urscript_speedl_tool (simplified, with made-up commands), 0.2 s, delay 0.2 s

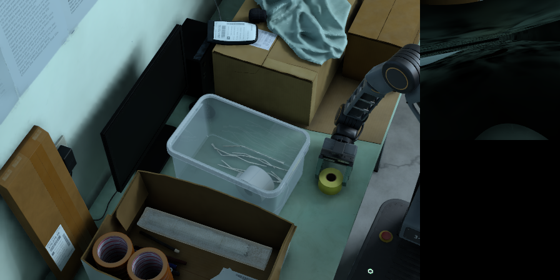R 259 1639 1119, -35 31 -89, 93 0 -36, 69. Camera 1677, -4 79 61, 100 5 0

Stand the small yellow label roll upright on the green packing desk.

speedl(in_tool([0.000, 0.000, 0.000, 0.00, 0.00, 0.00]), a=5)
rq_move(1)
